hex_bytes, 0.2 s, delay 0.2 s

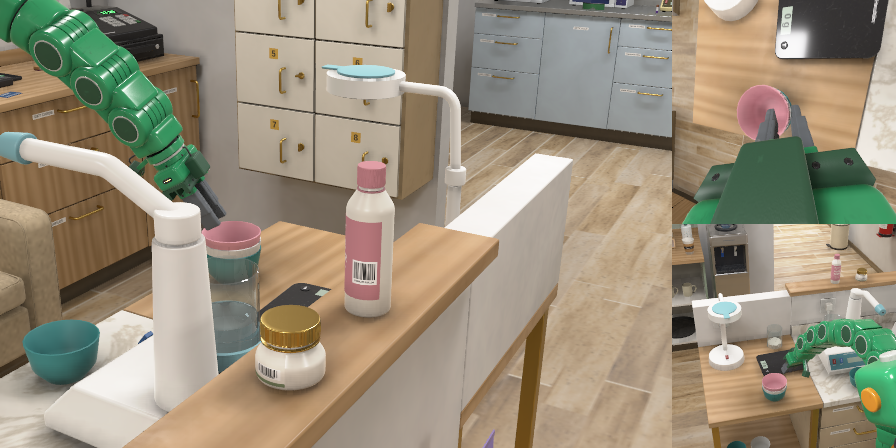R -207 520 1370, 52 85 6, -19 19 -96, 22. Camera 663, 1 36 93, 100 -1 0

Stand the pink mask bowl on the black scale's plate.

7C78108D6800800800C45
